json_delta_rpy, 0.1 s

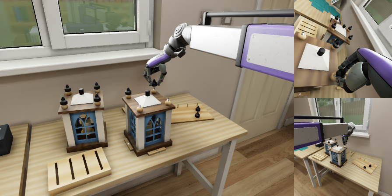R 776 65 246, 3 -1 -100, 46 89 0, 18, tips 15 32 122, 23 64 123, 6 65 123, -8 29 64, -17 31 58. Base. Camera 84 392 550, 82 -35 -44, -39 -92 1

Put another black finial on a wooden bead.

{"arm": {"position": {"x": -0.9, "y": 0.4, "z": -2.0}, "grip": 0.03}}
